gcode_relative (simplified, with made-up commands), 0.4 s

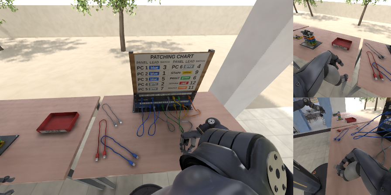R 168 -350 863, -37 59 -72, 84 54 0, 4, tips 15 32 124, 16 59 125, 7 44 63, -10 41 57, -21 41 51. L 444 335 995, 9 -64 -77, -99 -14 0, 17, tips 15 -24 124, 15 -70 125, 7 -43 74, -10 -40 66, -21 -39 60. Base. Head -35 42. Camera 118 -48 1472, 61 -43 -67, -57 -82 0

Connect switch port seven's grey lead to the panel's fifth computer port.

T1 G91 G1 X74.4 Y-25.1 Z52.7 A0.0 B0.0 C0.0 S0.0
T1 M100 (ring) -0.4 0.9 -0.2
T2 G91 G1 X0.0 Y0.0 Z0.0 A0.0 B0.0 C0.0 S17.2
